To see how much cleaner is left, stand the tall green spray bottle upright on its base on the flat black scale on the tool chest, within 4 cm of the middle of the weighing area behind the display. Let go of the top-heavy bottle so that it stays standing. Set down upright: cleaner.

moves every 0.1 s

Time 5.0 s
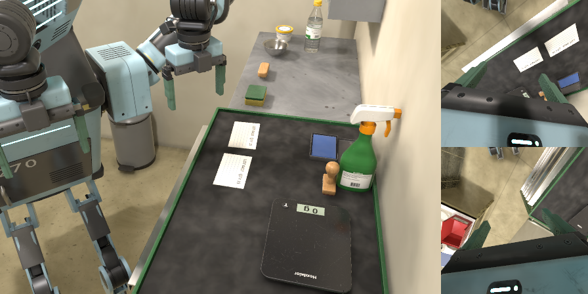C537 R427604376500600500585500553110e355574363 L484616443500600500585500553110e492580517

hold
L505499499499498499500
L513497498497495496500
L525495497496492494500
L536492495494489492497
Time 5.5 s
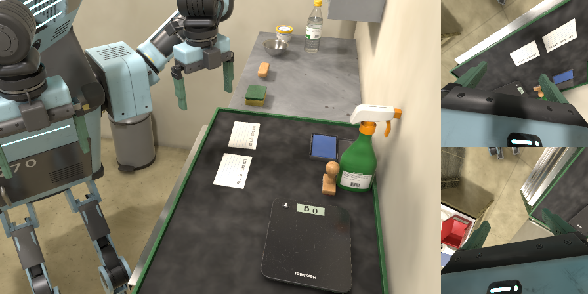C537 R427604376500600500585500553110e355574363 L490614442505600497581498559110e493581517

L545491494494488491500
L551490494494488491500
L553489493494488490500
L554489493493487490500
L554490493493487490500
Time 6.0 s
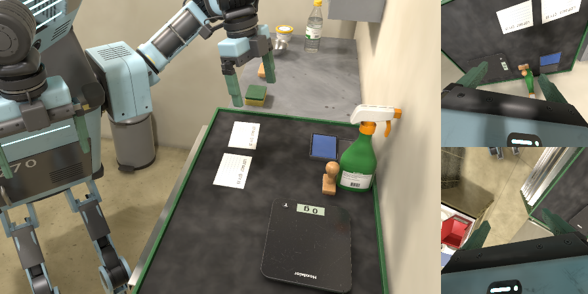C537 R427604376500600500585500553110e355574363 L519608438525596487562494578107e493582517

L554490494493488490497
L554491494494488490500
L555491493494488490495
L555493493493487490500
L555495493493487490500
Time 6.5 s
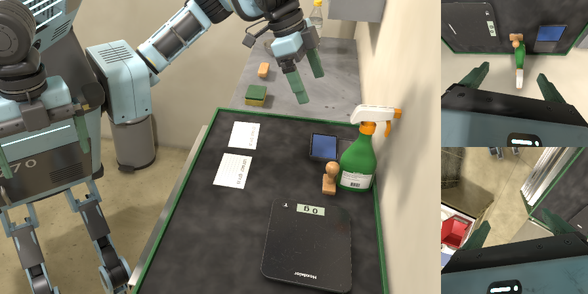C537 R427604376500600500585500553110e355574363 L546604435542589485544494590102e495580511

L550498494493488491500
L542501494493488491500
L531503495494489491500
L520505497496492493500
L510504498497495495500
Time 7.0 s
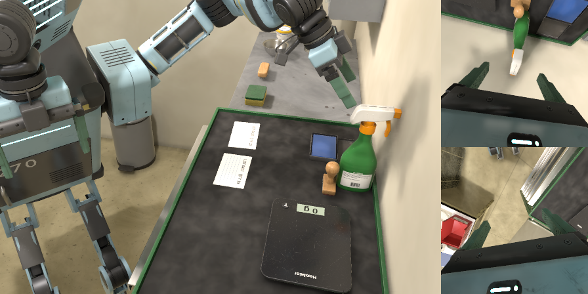C537 R427604376500600500585500553110e355574363 L566605432559580486524500597102e497581505

hold
hold
L501501500500500500497
L507507500
L515514499500499500482
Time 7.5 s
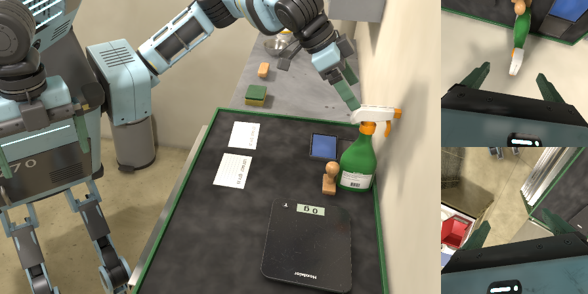C537 R427604376500600500585500553110e355574363 L569608432560579486522500597092e498581505

L524523497
L529528495500499500479
L527527495
L522521496500499500485
L516515498
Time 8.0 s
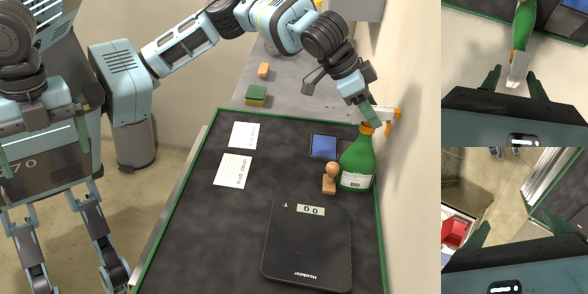C537 R428604376500600500585500553110e355574363 L582620430560579488520500598055e502586499

L510509498
L505504499
hold
L500500500
L500500500500500500460
L500500500500500500460
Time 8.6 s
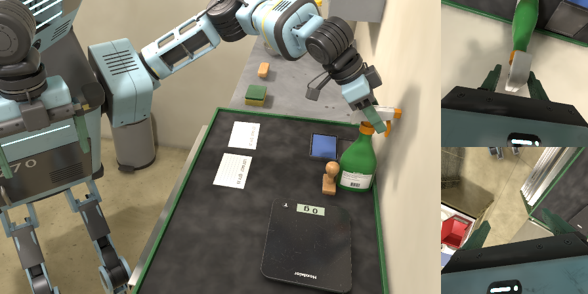C537 R427604376500600500585500553110e355574363 L584622430560579488520500598048e503587497

L500500500500500500460
L500500500500500500466
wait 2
L500499499
L499496499
L499490500
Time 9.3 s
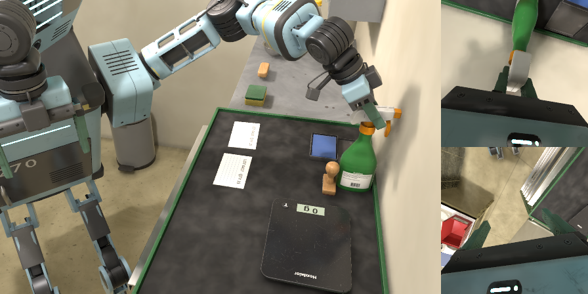C537 R428604376500600500585500553110e355574363 L584622430560579488520500598024e503587497

L500481500
L500475500
L500470499
L499467500
L499465499
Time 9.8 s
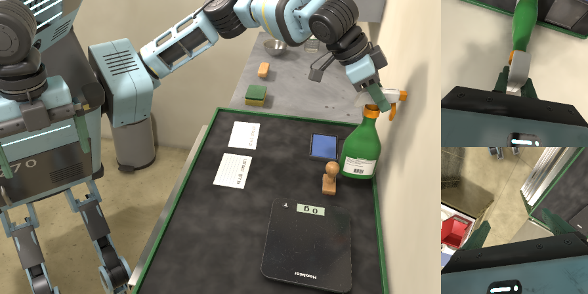C537 R428604376500600500585500553110e355574363 L584610430560579488520500598024e501583493

L499468500
L499475500
L499482500
L500491500
hold
